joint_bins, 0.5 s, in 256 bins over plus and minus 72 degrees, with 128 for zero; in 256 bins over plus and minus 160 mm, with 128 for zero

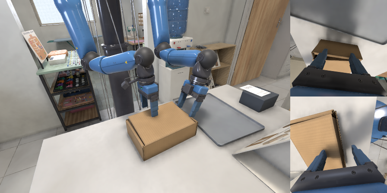R joints -34 5 101 -2 -101 -60, 416 2 878, 9 1 -100, -99 -6 -9, 81. L joints 2 6 94 21 -99 -85, 479 151 865, 2 -35 -94, 100 5 0, 70. Torso joints 745. Base. Camera 872 -197 1234, -80 32 -51, 40 91 -5

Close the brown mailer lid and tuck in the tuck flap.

129 129 124 130 128 128 217 128 128 128 128 128 128 189 128 128 128 128
